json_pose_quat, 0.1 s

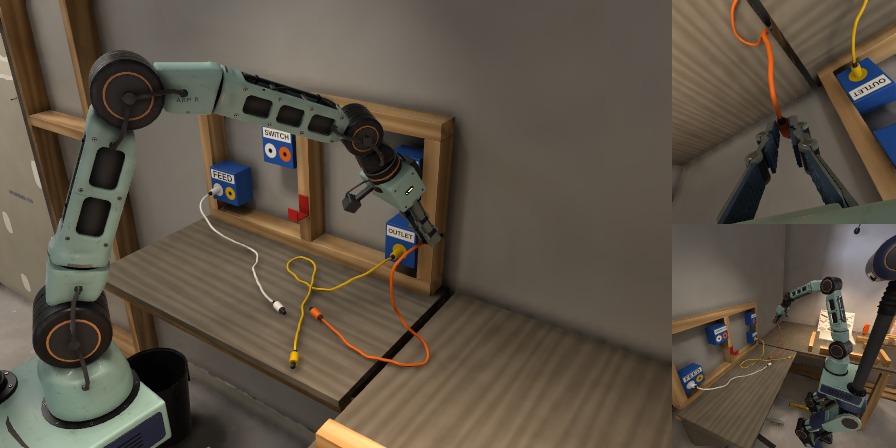R 605 -252 256, 53 -16 -83, 29 96 0, 16. Camera -233 -777 776, 66 60 -45, 66 -75 -1
{"arm": {"position": [0.605, -0.252, 0.256], "rotation": [0.289, 0.139, 0.946, -0.043], "gripper": 0.016}}

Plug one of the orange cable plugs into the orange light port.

{"arm": {"position": [0.616, -0.199, 0.269], "rotation": [0.287, 0.081, 0.954, -0.026], "gripper": 0.000}}
